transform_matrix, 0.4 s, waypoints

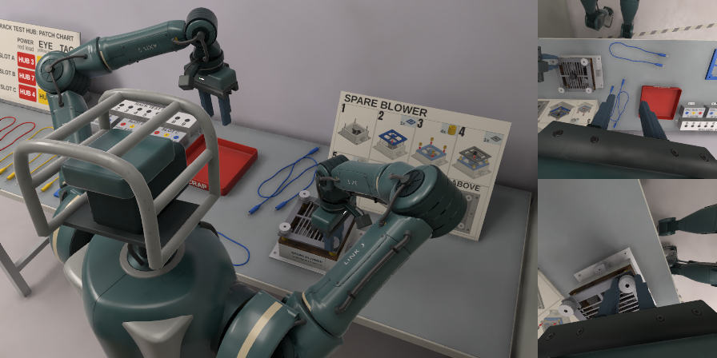R 416 -89 107, 0 1 -100, -100 0 0, 25. L 397 209 354, 1 -1 -100, 0 100 -1, 42. Base. Camera -224 -486 968, 56 50 -66, 62 -78 -7
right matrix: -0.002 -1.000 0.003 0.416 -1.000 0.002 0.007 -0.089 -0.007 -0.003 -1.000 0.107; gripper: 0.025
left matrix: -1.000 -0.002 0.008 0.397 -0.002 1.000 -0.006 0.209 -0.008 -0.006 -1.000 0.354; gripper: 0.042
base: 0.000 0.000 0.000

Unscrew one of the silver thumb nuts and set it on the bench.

right matrix: 0.732 -0.681 0.002 0.416 -0.681 -0.732 0.007 -0.089 -0.003 -0.006 -1.000 0.108; gripper: 0.018
left matrix: -1.000 -0.001 0.008 0.397 -0.001 1.000 -0.007 0.209 -0.008 -0.007 -1.000 0.354
